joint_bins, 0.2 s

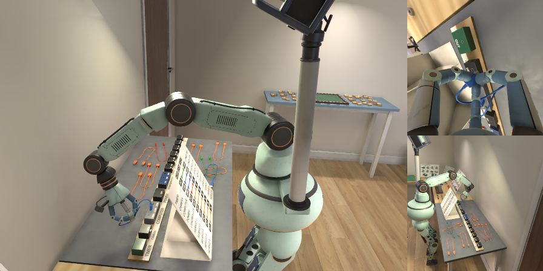R joints -15 65 60 13 77 59, 503 198 88, -48 11 -87, 55 -74 -39, 12, tips 0 -16 132, 8 5 129, -13 10 132. Torso joints 313. Base. Camera 191 1072 843, 6 -91 -41, -100 -8 4

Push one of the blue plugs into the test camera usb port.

126 148 99 121 176 163 0 128 129 128 128 128 128 128 128 128 128 128 128 128
